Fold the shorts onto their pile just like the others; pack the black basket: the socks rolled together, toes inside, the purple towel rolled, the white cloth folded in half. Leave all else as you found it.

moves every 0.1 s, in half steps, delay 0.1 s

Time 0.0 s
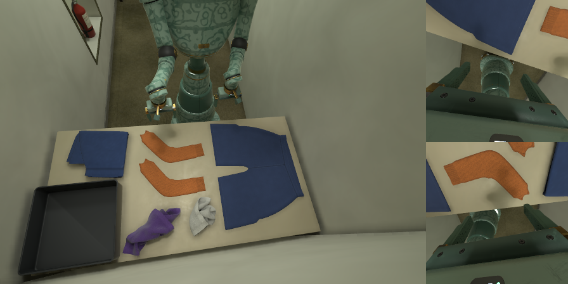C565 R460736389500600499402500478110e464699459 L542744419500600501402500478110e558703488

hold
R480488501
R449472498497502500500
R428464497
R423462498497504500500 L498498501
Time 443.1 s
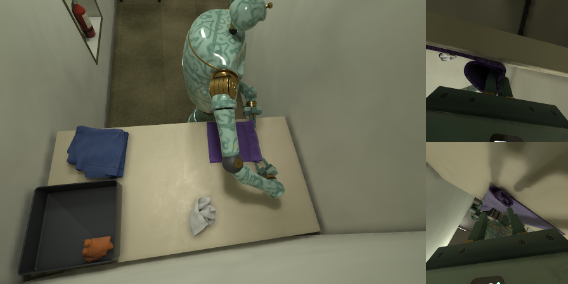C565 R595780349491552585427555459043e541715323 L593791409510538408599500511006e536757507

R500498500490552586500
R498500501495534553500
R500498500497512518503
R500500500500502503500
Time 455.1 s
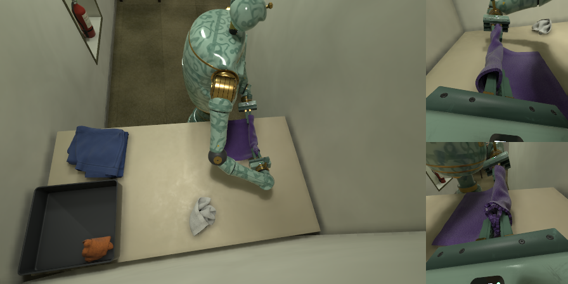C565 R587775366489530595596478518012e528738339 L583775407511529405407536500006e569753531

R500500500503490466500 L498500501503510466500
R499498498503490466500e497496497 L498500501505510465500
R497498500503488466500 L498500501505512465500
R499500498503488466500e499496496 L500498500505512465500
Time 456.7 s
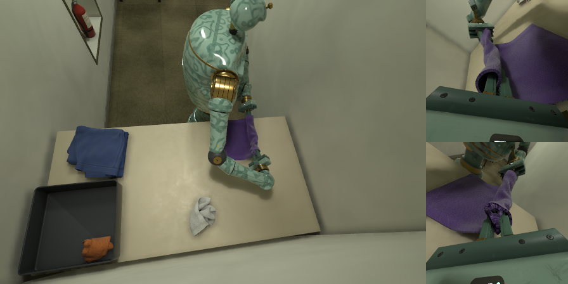C565 R587775366489531595562428531012e528738339 L582776407511529405446582519006e576751531

R500502500502488465500e500496497 L501504502506510466500
R500506500500490466500 L501506502508510465500
R503508500500490466500e501506504 L501508502508512465500
R504510502498488466500e504504502 L504510502508512465500
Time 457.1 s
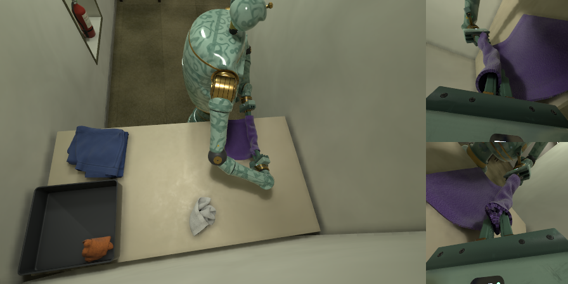C565 R587775366489532594539414534012e528738340 L583776407511530405470592526006e579749531

R506510501496488467500e503502503 L504510502509512467500
R504510499498488466500 L504510502512512467500
R504512499495486465500 L506512501513512466500
R506514501493486467500 L506514501512514467500
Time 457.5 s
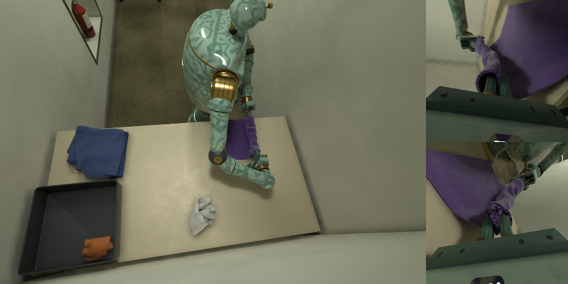C565 R588778366489536593513408537012e529739341 L584779408511534407497594534006e585746530

R507512502495486468500 L507514502513514469500
R507510502493486467500 L505512503513514469500
R507512502493484467500 L506510501514514467500
R506512501493484467500 L506512501514516467500
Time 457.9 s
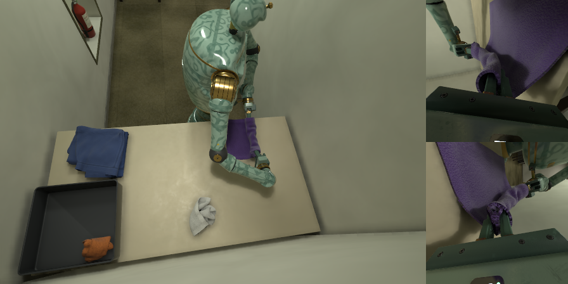C565 R590781366490544589483411542012e530743346 L585782408510541409526587542006e594742526

R508512501493484467500 L507512502514516467500
R508512501492482468500 L508512504514516470500
R508512501492482468500 L507512502514518470500
R508512501493482469500 L508512501514518470500
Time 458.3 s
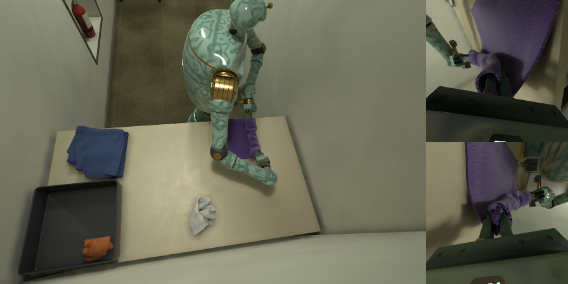C565 R592784366490551585457420542012e532746350 L587785408510548413551573546006e602736522

R506512501493482472500 L508512501514516473500
R503508500495488481500 L504508502509510482500
hold
hold
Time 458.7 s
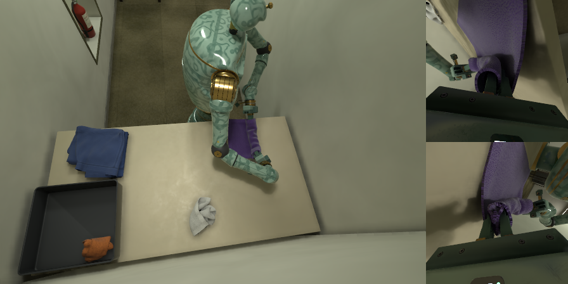C565 R593786366490556582441430540012e533747353 L588787408510553416566560545005e606732519

hold
R509500495499504506500 L509498495499498506500
R519500492499508511500 L518498490499494511500
R522500489499510514500 L521500488499492514500
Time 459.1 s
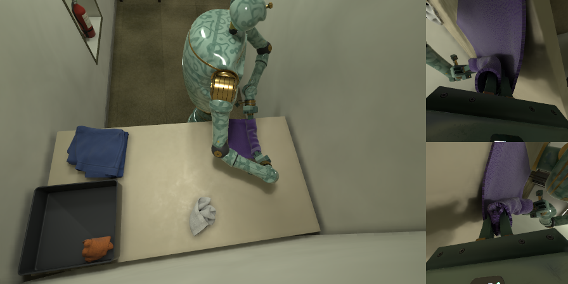C565 R594786366490556582442430541012e534747352 L589787408510553416565561546005e606732518

R522502489499512514500 L521500488499490514500
R522500489499512514500 L520498489497490515500
R521500491499510514500 L520500489497492515500
R520500489499510514500 L522500489498492517500
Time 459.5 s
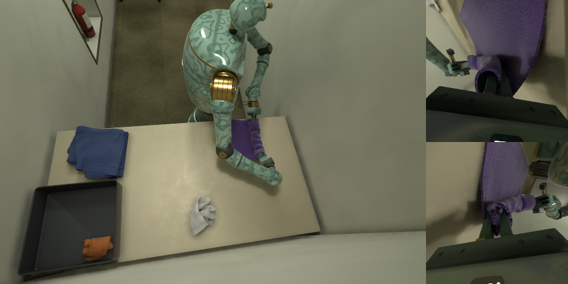C565 R599786364491555583455423546012e541745350 L594787405509553416553569549005e606732517

R520502489499510514500 L521500491499492514500
R513500494499508508500 L511500494499494508500
hold
L498498501
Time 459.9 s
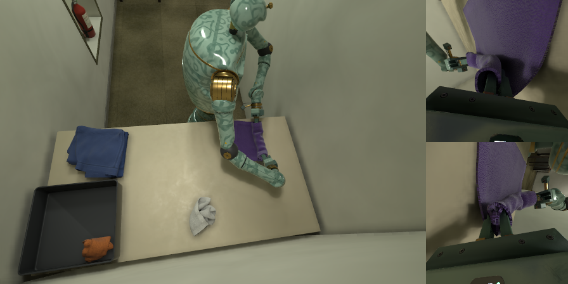C565 R603787362491554583463420548012e544744349 L598787403509553415545573551006e607731516

hold
R500500500501500502510
hold
R500498500498500501497
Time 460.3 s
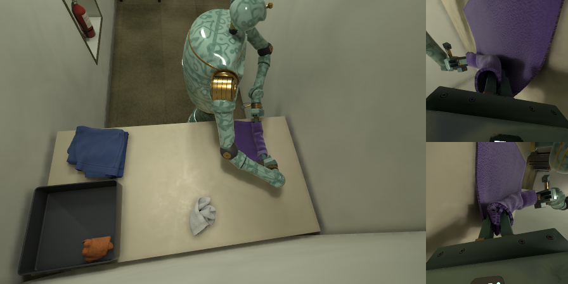C565 R603787362491554584464420548022e544744349 L598787403509553415545573551006e607732516

hold
R500500500500500500500
hold
hold
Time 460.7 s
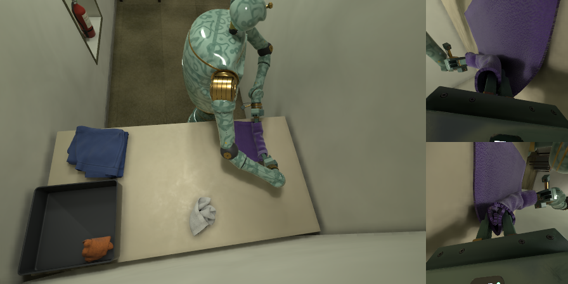C565 R603787362491554583464420548020e544743349 L598787403509553415545573551006e607731516

hold
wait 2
R499498493499506508500e503500500
R497498484498512517500
R499496477499508514500
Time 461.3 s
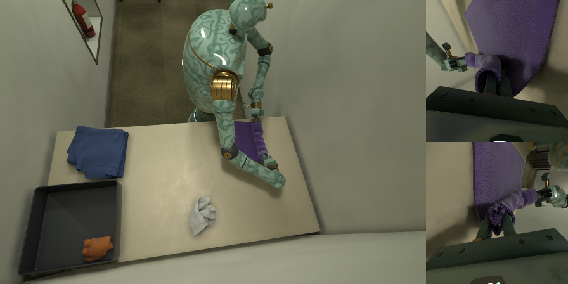C565 R603787361491554584469419549020e545743349 L598787403509553415545573551006e607732516

R501492473
R503488469501500502500
R503486469
R503486469502500499500
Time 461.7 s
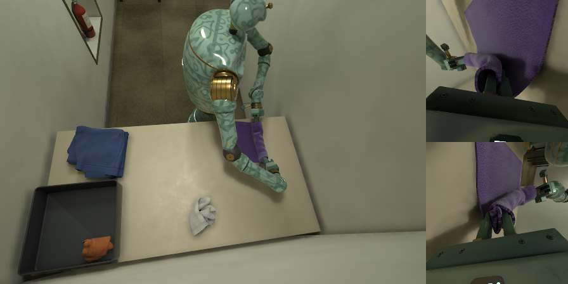C565 R603785355490553584474417549020e547740346 L598787403509552415545574551006e607732516

R504486471502500499503
R504484473
R502484475500500500497
R502482475
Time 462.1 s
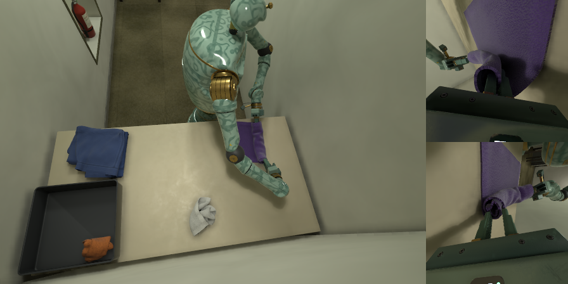C565 R604782349490553585473417549022e550736342 L598787403509553415545573551005e607732516

R501480476503500500500
R502480477
R502480477
R501486486
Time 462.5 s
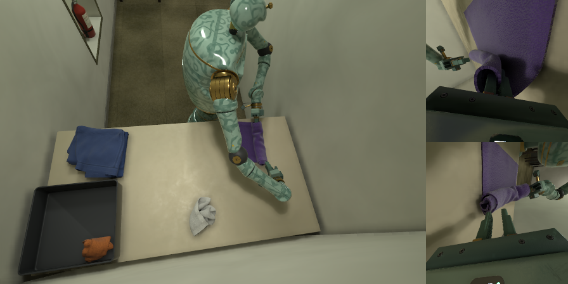C565 R605777343490551585474416548020e553731338 L598787403509553415545573551005e607732516

hold
hold
hold
L500498500500500500510
R498500501 L500498500500500500508
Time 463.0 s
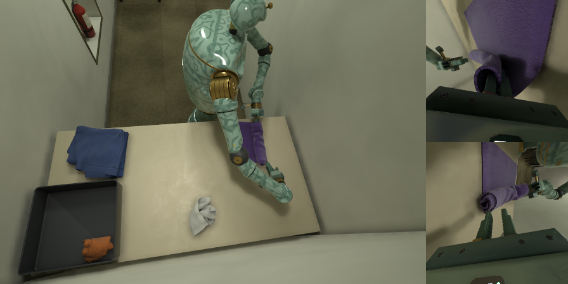C565 R605777343490552585474416548020e553730337 L598787403509553415545573551005e607732516

hold
hold
hold
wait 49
L500502503499492511500
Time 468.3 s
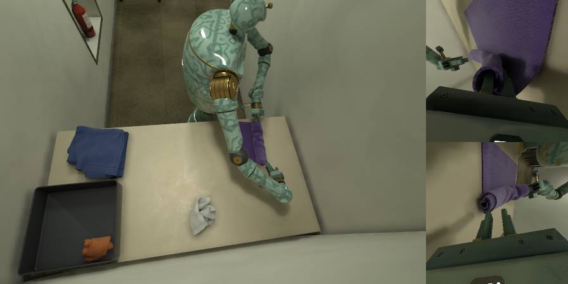C565 R605777343490552585474416548020e553730337 L598787403509553416545573551013e607731516

L499502506495486522500
L499500508495484525500
L499500514497486521500
L498496517495492512500
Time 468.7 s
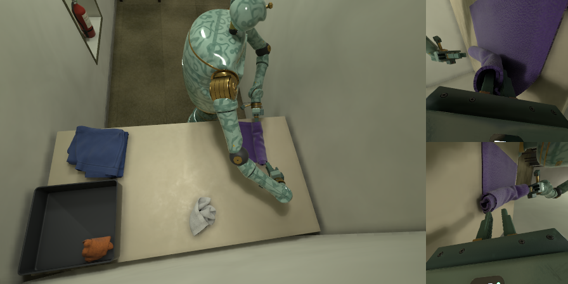C565 R605777343490551585474416548020e553730337 L598787405510552415527581552013e604734519

L497494521494496505500
L496492527494498502500
L496492532496498501500
L497490531496498501500
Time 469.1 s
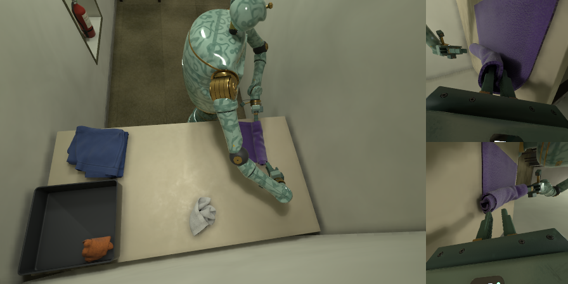C565 R605777343490551585474416548020e553730337 L597786410510549413523583550013e601736524

L497490531496500501500
L496492529497500503500
L494492528498500501500
L497490528
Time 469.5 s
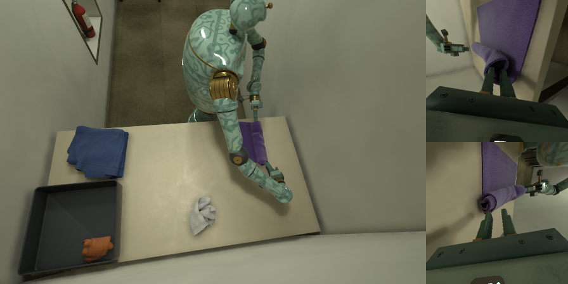C565 R605777343490551585474416548020e553730337 L596784416510547412522585548013e599735532

L497490528
L496490527
L496490527
L496488527
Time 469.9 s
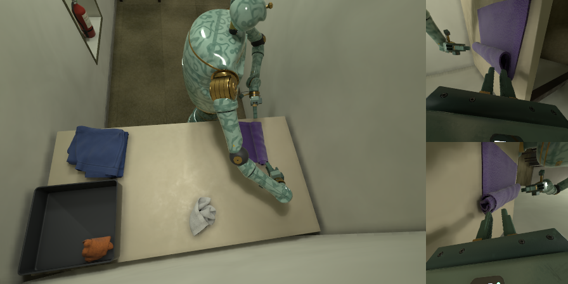C565 R605777343490551585474416548020e553730337 L596782422510547412522585548013e599734538

L497488528
L496490527
L496490524
L497492515
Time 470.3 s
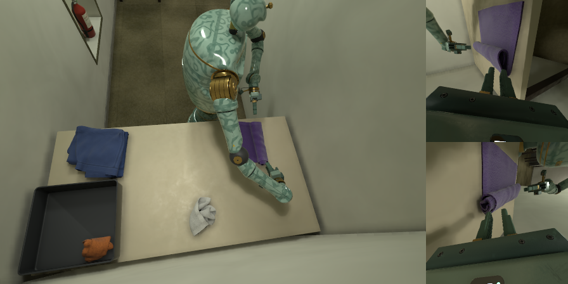C565 R605777343490551585474416548020e553730337 L595780428510547412522585548013e598731544

hold
hold
hold
R507490515492504506497 L514490486506494508500
R514484530486508511500e471508496 L528482471514490517500
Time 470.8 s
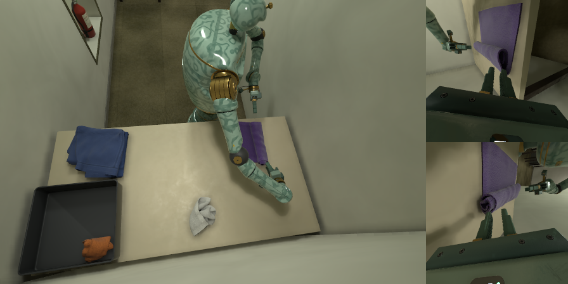C565 R605777343490552585474416548020e552731337 L595779429510548413521585549013e599729544

R516484536483512511496 L533482465517488520500
R514488535483512511495 L529488463518488522500
R511492535483510511500 L522492461517488520500
R506498536484506508500 L517496460517490517500
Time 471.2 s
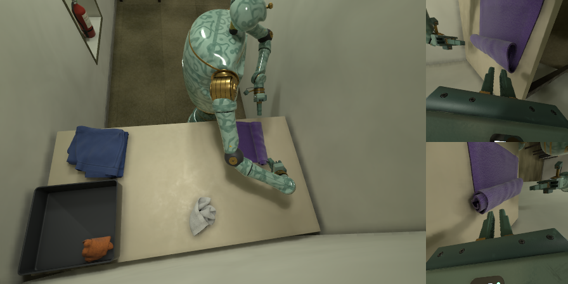C565 R608774350492561579485421559012e547733337 L601776422510558419506581558013e608724535

R505502537487504503500 L512500459517494512500
R502506537487502500500 L510502455517498504500
R501510538486500499500 L507508455517500502500
R499512540487498497500 L507512455515500503500
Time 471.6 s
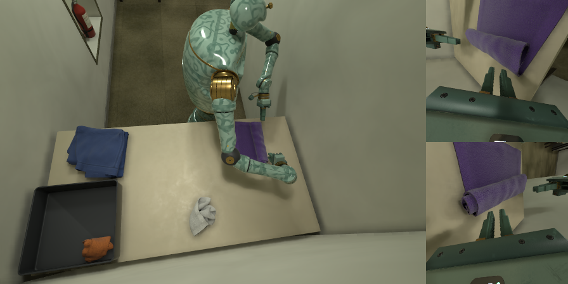C565 R609775359492570571489429569012e543737340 L605776412508569428496572569013e617717517

R498516541487500497500 L507514452514500501500
R497518537489500499500 L506516456513500500500
R495512522 L502510475510500500500
R496504508497500500500 L501502492
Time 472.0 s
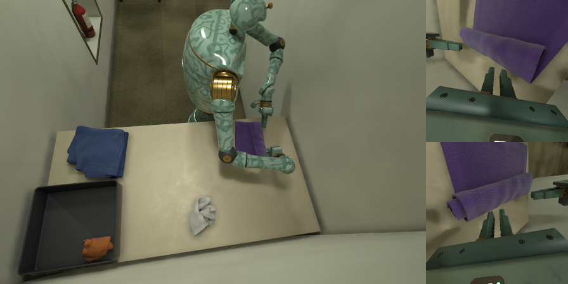C565 R609778366493576565488435575012e541740343 L606780403507575435495566575013e618714506

hold
hold
R500508500 L500508500
R500516500 L499516498
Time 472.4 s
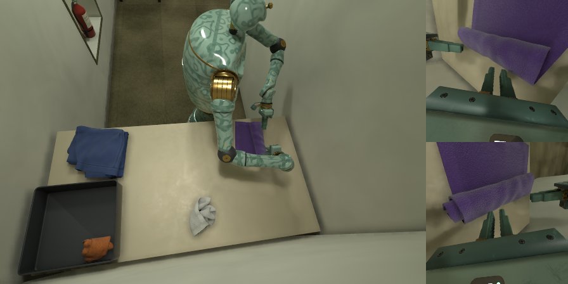C565 R608778367493577564488436576012e540740344 L606780402507577436495564577013e618713504

R500518500 L497520500498500501500
R500518500 L498518501
R497518500e506510516 L500518503
R498518501 L500518500
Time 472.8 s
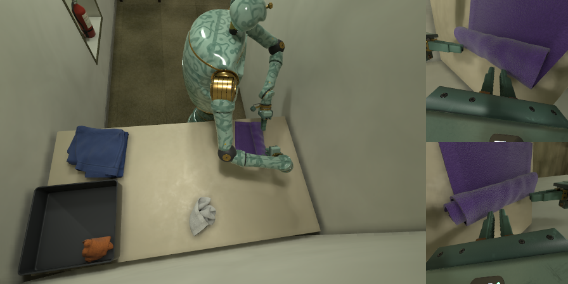C565 R608783367493577564488436576012e541742347 L606784402507576436495564576013e617716503

hold
L498504501
hold
hold
